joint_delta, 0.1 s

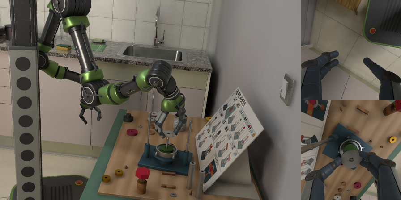R joints 56 21 102 36 -103 129, 412 -603 965, -3 0 -100, -98 -18 2, 40, tips 0 -29 145, 12 28 146, -12 28 147. L joints 3 -29 100 0 -97 0, 232 227 641, 25 1 -97, -97 -4 -25, 59, tips 0 39 145, 12 -37 146, -12 -37 146. Torso joints 627. Base. Camera 5 -1633 1500, 28 89 -35, 96 -27 9

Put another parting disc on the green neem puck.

R499487482495524482485t500508498i500494498m500492498 L500500500500500500501t500500500i500500500m500500500 B500500500
